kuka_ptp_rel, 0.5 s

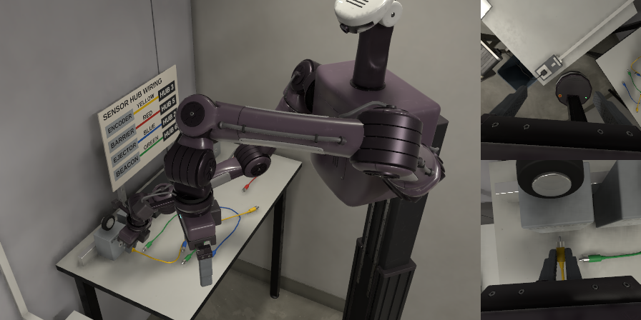R joints 29 9 -11 51 7 -66 47, 634 -307 50, 23 -24 -94, -72 -69 0, 13. L joints 138 30 -129 86 -84 41 133, 527 228 500, 0 0 -100, 0 -100 0, 110. Torso joints 926. Base. Camera 652 844 1146, -26 -78 -57, -95 32 0

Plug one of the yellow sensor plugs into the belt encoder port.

R: PTP_REL {A1 2.84, A2 0.14, A3 0.92, A4 -4.55, A5 -1.03, A6 1.83, A7 -0.47}
R: GRIP(0.0)
L: PTP_REL {A1 -0.05, A2 -0.07, A3 -0.01, A4 -0.10, A5 0.01, A6 0.02, A7 -0.03}
